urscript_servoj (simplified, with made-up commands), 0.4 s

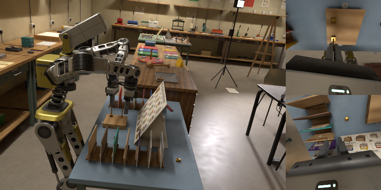R joints 125 44 -125 106 -68 82 47, 415 -226 217, -8 -8 -99, -8 99 -7, 30. L joints 110 23 -119 127 -87 62 -92, 297 66 118, 0 0 -100, -19 -98 0, 5. Torso joints 437. Base. Camera 512 -1387 742, -1 94 -35, 99 5 10
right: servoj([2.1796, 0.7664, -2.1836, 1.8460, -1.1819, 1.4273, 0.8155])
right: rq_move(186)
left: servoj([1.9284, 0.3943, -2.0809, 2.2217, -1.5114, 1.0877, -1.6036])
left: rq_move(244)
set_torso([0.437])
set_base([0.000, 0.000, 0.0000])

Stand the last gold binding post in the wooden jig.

right: servoj([2.1336, 1.1370, -2.1492, 2.1400, -1.2917, 1.4187, 1.6401])
left: servoj([1.9274, 0.3926, -2.0826, 2.2210, -1.5138, 1.0872, -1.6020])
left: rq_move(255)
set_torso([0.438])
set_base([0.000, 0.000, 0.0004])
